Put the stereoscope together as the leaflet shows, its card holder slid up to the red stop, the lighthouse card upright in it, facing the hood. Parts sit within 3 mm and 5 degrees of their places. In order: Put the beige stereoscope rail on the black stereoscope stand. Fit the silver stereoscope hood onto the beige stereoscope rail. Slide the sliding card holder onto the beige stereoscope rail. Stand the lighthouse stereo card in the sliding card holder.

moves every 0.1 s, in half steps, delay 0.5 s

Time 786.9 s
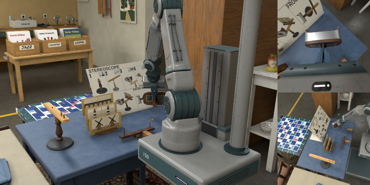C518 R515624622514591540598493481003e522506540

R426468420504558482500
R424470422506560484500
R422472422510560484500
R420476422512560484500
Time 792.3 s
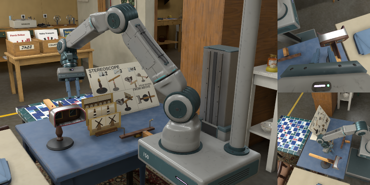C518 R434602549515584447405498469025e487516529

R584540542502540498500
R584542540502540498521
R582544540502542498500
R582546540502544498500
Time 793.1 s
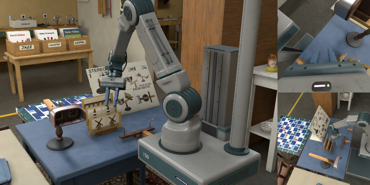C518 R472621568482583448405500532046e500512538

R578552538502544500500
R572554534502542498500
R554548526502530498500
R534540516502518500500
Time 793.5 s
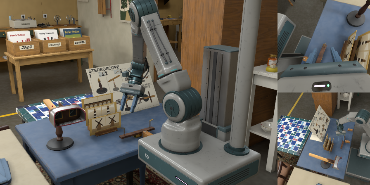C518 R487630576469584456418500558046e505514546

R516524506502508500500
hold
hold
R498498500500500500500
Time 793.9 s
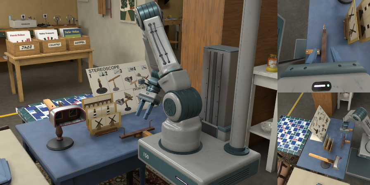C518 R503641584457585468440500580046e509520557

R500502502
R496514500
R492530496
R488542494
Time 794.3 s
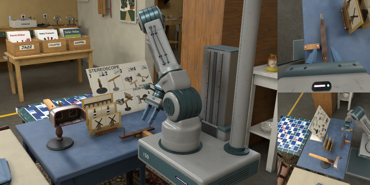C518 R506645585455585471445499583046e510522560

R488548494
R488542494e498524524
R492530496
R492528496502502498460
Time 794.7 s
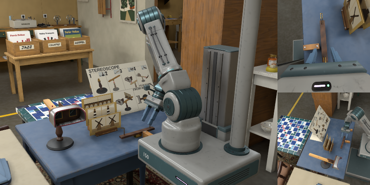C518 R505649585455585471445500583046e509524562

R492528496504502498460
R484528508508502500469
hold
R482520492
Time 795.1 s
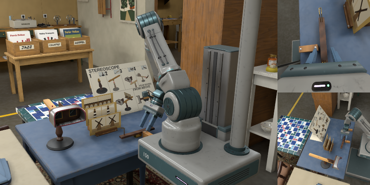C518 R504654584455584470445501583046e508528566

hold
hold
R480494492
R474468492504500502500
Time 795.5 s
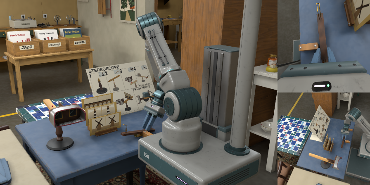C518 R505655585456585469445502583023e508529567

R466436494
R464410502500498504500
R450408506498496504500
R438416508498496504500
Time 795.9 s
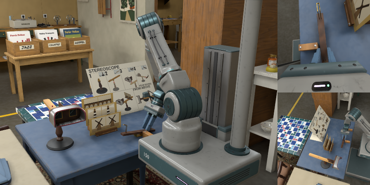C518 R504654584456585470445501583023e508528565

R428424508498496504500
R422430508
R414436508500498504500
R410442508500498504500
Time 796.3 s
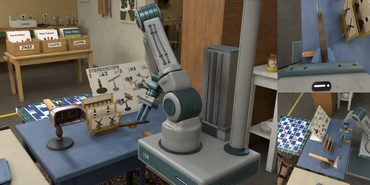C518 R493636584455584470443499582023e508517553

R408448510500498504500
R404450512
R402456516502502502500
R402460518504502502500
